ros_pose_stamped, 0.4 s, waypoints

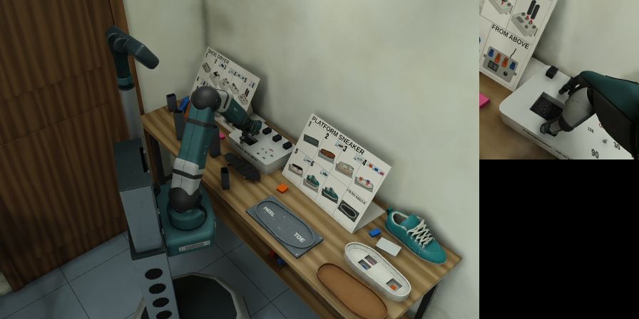R 430 442 75, -13 29 -95, 91 41 0, 51, tips 16 2 125, 15 93 125, 6 43 72. Base. Camera -46 -1139 1370, 20 73 -66, 96 -28 -2
pose: {position: {x: 0.4296, y: 0.4421, z: 0.0748}, orientation: {x: -0.534, y: -0.830, z: -0.086, w: 0.134}}
gripper: {position: 0.0507}
thumb: {thumb_x: 0.0155, thumb_y: 0.0021, thumb_z: 0.1246}
index: {index_x: 0.0154, index_y: 0.0927, index_z: 0.1254}
middle: {middle_x: 0.0062, middle_y: 0.0428, middle_z: 0.0722}
base: {forward: 0.0000, left: 0.0000, turn_left: 0.000}

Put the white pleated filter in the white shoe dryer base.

pose: {position: {x: 0.4290, y: 0.4402, z: 0.0808}, orientation: {x: -0.530, y: -0.833, z: -0.082, w: 0.134}}
gripper: {position: 0.0439}
thumb: {thumb_x: 0.0154, thumb_y: 0.0063, thumb_z: 0.1246}
index: {index_x: 0.0155, index_y: 0.0862, index_z: 0.1254}
middle: {middle_x: 0.0062, middle_y: 0.0434, middle_z: 0.0735}
base: {forward: 0.0001, left: 0.0000, turn_left: 0.001}
